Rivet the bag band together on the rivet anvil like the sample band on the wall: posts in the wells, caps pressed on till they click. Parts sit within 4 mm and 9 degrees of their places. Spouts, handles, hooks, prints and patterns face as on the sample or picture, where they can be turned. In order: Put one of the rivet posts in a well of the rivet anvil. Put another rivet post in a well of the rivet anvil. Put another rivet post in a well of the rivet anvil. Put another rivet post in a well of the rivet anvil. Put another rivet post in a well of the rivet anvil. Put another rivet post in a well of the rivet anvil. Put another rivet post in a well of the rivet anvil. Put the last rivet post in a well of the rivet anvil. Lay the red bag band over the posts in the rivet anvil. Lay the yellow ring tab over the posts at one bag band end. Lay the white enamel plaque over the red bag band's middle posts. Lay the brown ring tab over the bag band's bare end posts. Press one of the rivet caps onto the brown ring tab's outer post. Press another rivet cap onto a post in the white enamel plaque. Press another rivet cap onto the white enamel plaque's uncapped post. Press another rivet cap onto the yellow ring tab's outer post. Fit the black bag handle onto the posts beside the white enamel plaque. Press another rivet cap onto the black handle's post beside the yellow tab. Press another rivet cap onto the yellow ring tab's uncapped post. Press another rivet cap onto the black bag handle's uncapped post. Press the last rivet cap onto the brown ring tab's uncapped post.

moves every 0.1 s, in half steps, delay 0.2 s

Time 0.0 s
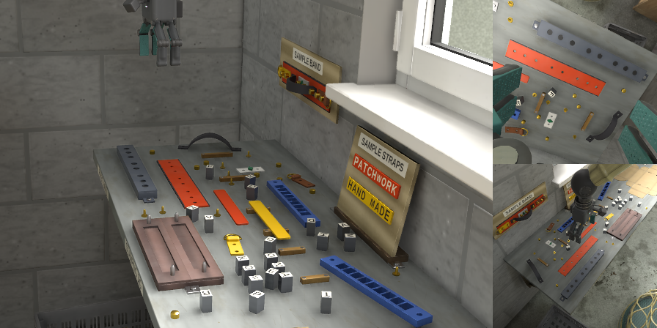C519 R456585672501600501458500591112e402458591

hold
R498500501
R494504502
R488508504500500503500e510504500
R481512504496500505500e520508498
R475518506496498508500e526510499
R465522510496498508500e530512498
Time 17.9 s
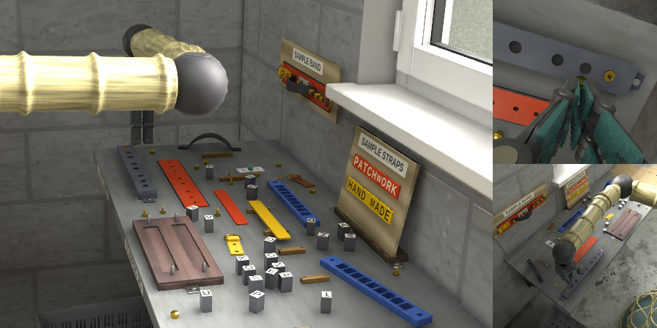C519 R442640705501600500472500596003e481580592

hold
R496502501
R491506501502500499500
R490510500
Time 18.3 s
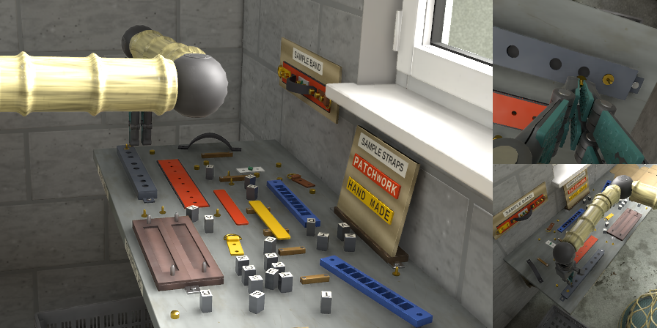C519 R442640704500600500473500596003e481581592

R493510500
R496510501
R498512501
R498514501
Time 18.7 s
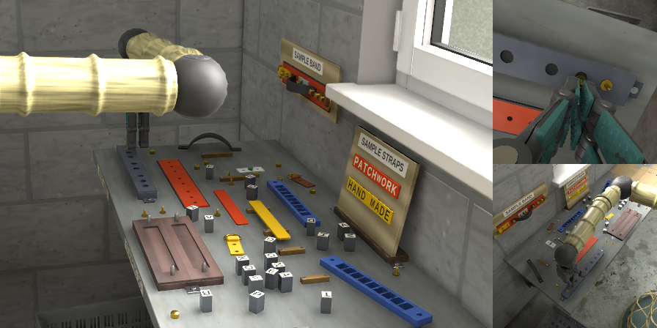C519 R440643705501600500473500596003e480581592

R499514498
R499508498
hold
hold
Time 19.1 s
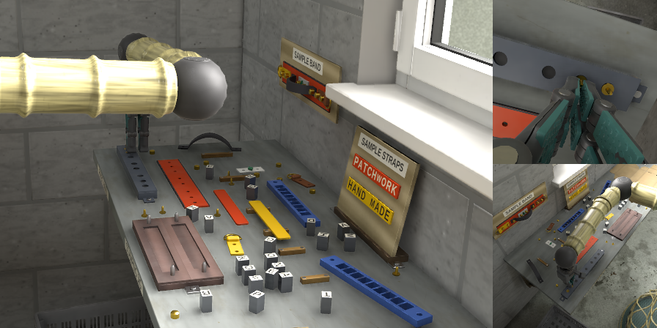C519 R440645704501600500473500596003e480582592

R500500500500500500510
R500500500500500500507
hold
hold
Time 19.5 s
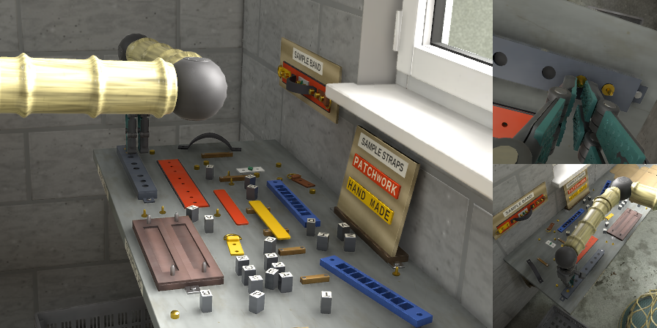C519 R440645705500600501473500596015e480582592

R500492500e500502500
R500476500e500494503
R500450497e502478499
R503424493502500496500e504454495
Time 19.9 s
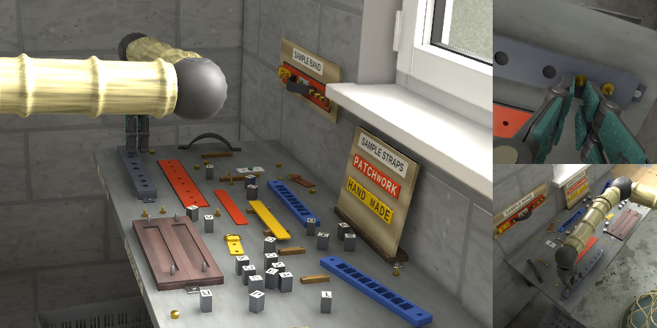C519 R440644704500600500473500596013e480582592

R517428471503500491505e512454475
R536454440504500488500e520464435
R550478418504500488500e525474410
R552494410502500486500e523488404
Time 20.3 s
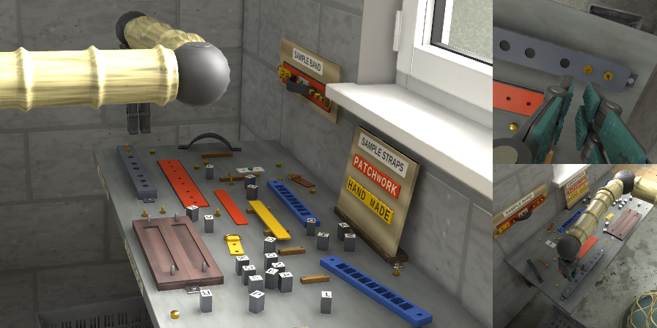C519 R443630700505600502473499596018e482575589

R550498411502500486500e517488405
R550498411502500486500e515484402
R552500410502500486500e509492401
R553494412504500485500e505488399
